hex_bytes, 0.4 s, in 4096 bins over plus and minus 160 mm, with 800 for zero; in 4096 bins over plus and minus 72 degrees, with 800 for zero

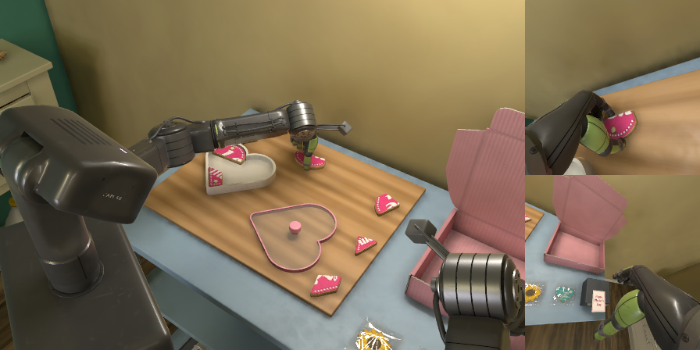R 293 615 373, 0 100 1, 88 -1 47, 96, tips 15 -12 123, 21 106 124, 4 106 125, -13 107 122, -28 104 102. L 112 874 1062, 0 100 0, -19 0 -98, 30, tips 15 -13 124, 15 -73 125, 7 -44 72, -10 -40 64, -21 -39 58. Base. Camera 903, -1 66 75, 100 1 0

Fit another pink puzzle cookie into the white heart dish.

7FF8048028008008000008008008008008008008008008008008008008008008007D88147527F77FF88EDA28067E37FC8018148008017FF7CA8028057C98048007E1800800800
